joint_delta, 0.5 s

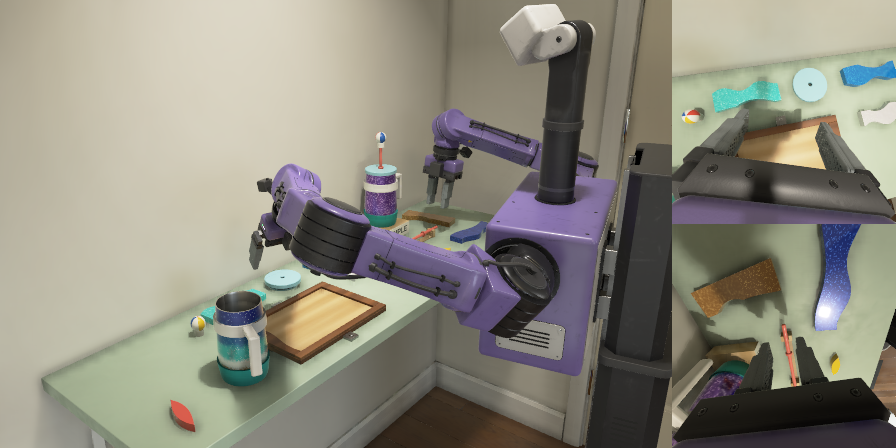R joints 149 96 48 109 -42 -126 -18, 418 -469 96, 10 8 -99, -97 22 -8, 34. L joints 124 40 64 103 83 62 11, 578 92 131, 44 -29 -85, -56 -83 0, 94. Torso joints 565. Base. Camera -101 1101 659, 44 -82 -36, -89 -46 -3

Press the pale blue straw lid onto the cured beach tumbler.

R500501501501501499501500 L407316508363463446608500 B500500500
